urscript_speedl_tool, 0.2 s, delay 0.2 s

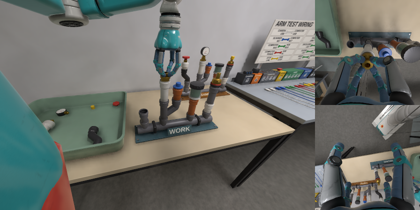R 352 -62 144, 0 100 0, -73 0 68, 126, tips 0 -73 123, 72 0 123, 0 72 123, -72 0 123. L 30 110 378, -4 100 1, 53 1 85, 17, tips 0 16 122, 16 0 122, 0 -15 122, -15 0 122. Base. Head 43 33. Camera 399, 0 55 84, 100 0 0

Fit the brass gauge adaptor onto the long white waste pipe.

speedl(in_tool([0.000, 0.000, 0.000, 0.00, 0.00, 0.00]), a=5) # right
rq_move(0) # right
set_thumb([0.000, 0.000, 0.000]) # right
set_index([0.000, 0.000, 0.000]) # right
set_middle([0.000, 0.000, 0.000]) # right
set_ring([0.000, 0.000, 0.000]) # right
speedl(in_tool([-0.001, 0.002, 0.016, 0.00, 0.00, 0.00]), a=5) # left
rq_move(250) # left
set_thumb([0.000, -0.007, -0.001]) # left
set_index([0.000, 0.000, 0.000]) # left
set_middle([-0.005, -0.005, 0.019]) # left
set_ring([0.015, 0.010, -0.015]) # left
set_base([0.000, 0.000, 0.00])
set_head([0.00, 0.00])
